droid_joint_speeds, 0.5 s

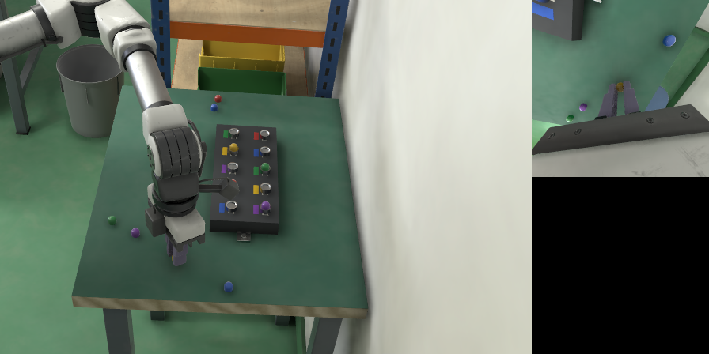R joints -29 100 94 110 82 83 81, 660 -208 828, 0 0 -100, 31 -95 0, 13. Torso joints 551. Camera 577 -927 1701, 21 69 -69, 97 -22 8

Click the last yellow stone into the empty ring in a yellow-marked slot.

[-0.10, 0.06, -0.10, -0.25, -0.11, 0.12, 0.34, 1.00, 0.000]
